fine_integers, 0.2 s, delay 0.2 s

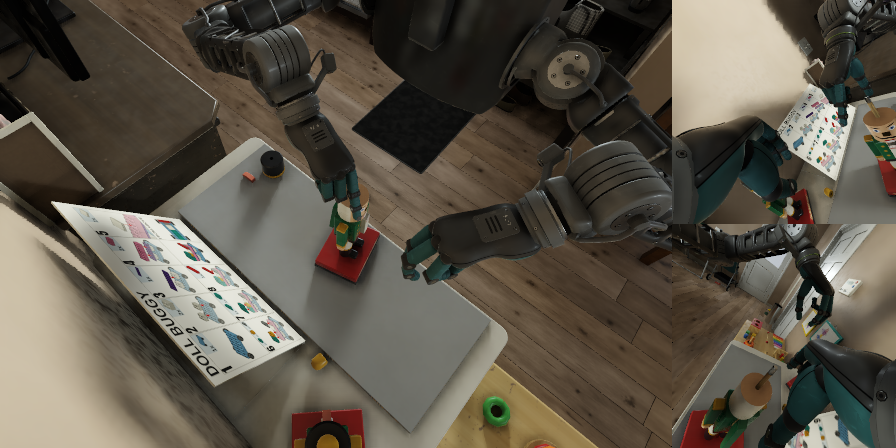R 447 80 276, 4 15 -99, 25 96 15, 71, tips 15 -11 123, 15 105 124, 6 43 77, -10 40 66. L 486 276 340, 29 -12 -95, -71 63 -30, 27, tips 15 -26 124, 24 -68 126, 6 -68 125, -10 -40 66. Base. Camera 716 308 817, -36 -31 -88, -67 74 2
44689,7979,27628,3954,30846,2384,7076,1495,-1141,12313,1543,10537,12384,628,4332,7670,-1008,4022,6567,48560,27639,34001,-12119,26357,-3418,2727,1484,-2551,12441,2384,-6804,12551,618,-6751,12479,-988,-4019,6594,0,0,0

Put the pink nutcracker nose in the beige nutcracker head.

45629,7468,27427,3162,30928,2407,5059,1482,370,12421,1487,9199,12511,616,4347,7470,-1007,4037,6532,48585,27632,33979,-12120,26358,-3416,2758,1501,-2556,12444,2391,-6805,12555,615,-6755,12475,-990,-4019,6604,-2,0,0
